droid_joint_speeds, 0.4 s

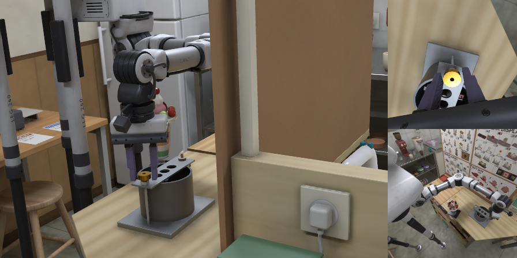R joints 20 94 87 82 87 93 148, 527 -515 127, 0 -1 -100, -94 -35 0, 33. Torso joints 666. Base. Camera 1065 -1463 551, -39 87 -29, 92 39 -6

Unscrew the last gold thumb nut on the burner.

[0.00, 0.00, 0.00, 0.01, 0.00, 0.00, 0.20, 1.00, 0.001, 0.000, 0.000, 0.000]
